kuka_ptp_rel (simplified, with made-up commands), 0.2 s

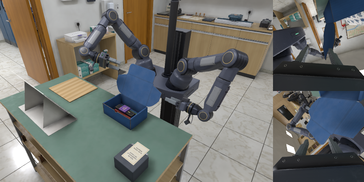R joints 14 31 5 94 32 99 -10, 371 -134 286, -51 80 -32, -29 -51 -81, 64. L joints 61 44 13 114 31 83 -4, 286 220 141, 0 -100 -1, 90 0 43, 64. Torso joints 576. Base. Camera 1112 664 770, -64 -55 -53, -66 76 0

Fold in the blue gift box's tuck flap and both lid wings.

R: PTP_REL {A1 2.58, A2 -2.47, A3 -1.50, A4 3.31, A5 3.96, A6 0.95, A7 3.24}
